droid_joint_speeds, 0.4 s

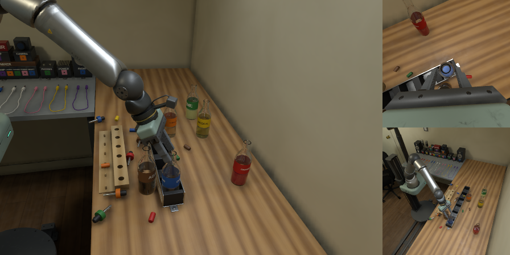R joints 14 34 -10 94 13 24 -10, 659 -236 175, 46 -18 -87, -36 -93 0, 46. Torso joints 512. Base. Camera 516 -839 655, 27 80 -53, 96 -27 9

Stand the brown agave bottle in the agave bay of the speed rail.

[-0.08, -0.48, -0.04, 0.49, -0.05, -0.02, 0.02, 0.49, 0.000, 0.000, 0.000, 0.000]
